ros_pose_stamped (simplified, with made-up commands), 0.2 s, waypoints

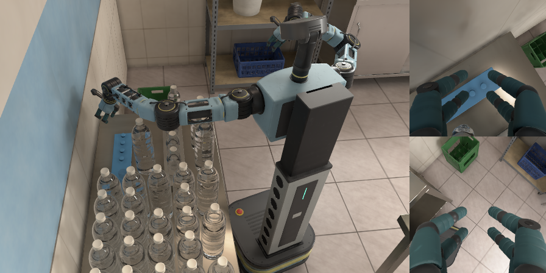R 482 -163 364, 42 8 -91, 40 -91 11, 31, tips 19 -23 131, 19 23 131, -19 23 131, -19 -24 131. L 453 707 208, 32 21 -92, 65 -76 4, 28, tips 19 22 131, 19 -22 131, -19 -22 131, -19 22 131. Base. Camera -856 778 1371, 63 -27 -72, -38 -92 1
right_pose: {position: {x: 0.4820, y: -0.1629, z: 0.3640}, orientation: {x: 0.953, y: 0.212, z: 0.218, w: 0.008}}
right_gripper: {position: 0.0305}
right_thumb: {thumb_x: 0.0187, thumb_y: -0.0234, thumb_z: 0.1309}
right_index: {index_x: 0.0186, index_y: 0.0233, index_z: 0.1308}
right_middle: {middle_x: -0.0186, middle_y: 0.0234, middle_z: 0.1309}
right_ring: {ring_x: -0.0186, ring_y: -0.0237, ring_z: 0.1311}
left_pose: {position: {x: 0.4526, y: 0.7070, z: 0.2082}, orientation: {x: -0.919, y: -0.343, z: -0.189, w: 0.046}}
left_gripper: {position: 0.0284}
left_thumb: {thumb_x: 0.0186, thumb_y: 0.0224, thumb_z: 0.1309}
left_index: {index_x: 0.0186, index_y: -0.0222, index_z: 0.1312}
left_middle: {middle_x: -0.0186, middle_y: -0.0219, middle_z: 0.1310}
left_ring: {ring_x: -0.0186, ring_y: 0.0219, ring_z: 0.1311}
base: {forward: 0.0000, left: 0.0000, turn_left: 0.000}

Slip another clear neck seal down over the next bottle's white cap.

right_pose: {position: {x: 0.4825, y: -0.1629, z: 0.3637}, orientation: {x: 0.953, y: 0.211, z: 0.218, w: 0.008}}
right_gripper: {position: 0.0307}
right_thumb: {thumb_x: 0.0190, thumb_y: -0.0233, thumb_z: 0.1313}
right_index: {index_x: 0.0186, index_y: 0.0237, index_z: 0.1315}
right_middle: {middle_x: -0.0186, middle_y: 0.0235, middle_z: 0.1316}
right_ring: {ring_x: -0.0186, ring_y: -0.0243, ring_z: 0.1313}
left_pose: {position: {x: 0.3823, y: 0.7232, z: 0.1659}, orientation: {x: -0.891, y: -0.423, z: -0.167, w: 0.016}}
left_gripper: {position: 0.0287}
left_thumb: {thumb_x: 0.0186, thumb_y: 0.0225, thumb_z: 0.1315}
left_index: {index_x: 0.0186, index_y: -0.0227, index_z: 0.1313}
left_middle: {middle_x: -0.0186, middle_y: -0.0223, middle_z: 0.1311}
left_ring: {ring_x: -0.0186, ring_y: 0.0223, ring_z: 0.1312}
